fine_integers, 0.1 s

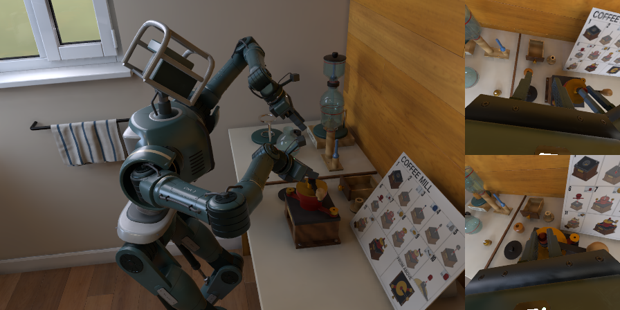R 473 6 218, 61 55 -57, 67 -74 -1, 18. L 433 161 313, 63 11 -77, 17 -99 0, 42. Base. Camera 479 -1116 933, -19 85 -50, 98 18 -6
47308,642,21808,-23586,-9005,-12233,1818,43271,16132,31327,-28937,-2511,-10412,4177,0,0,0

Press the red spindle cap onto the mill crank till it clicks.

47311,644,21457,-23587,-9006,-12229,14,43273,16131,31325,-28937,-2509,-10412,4177,-2,8,1
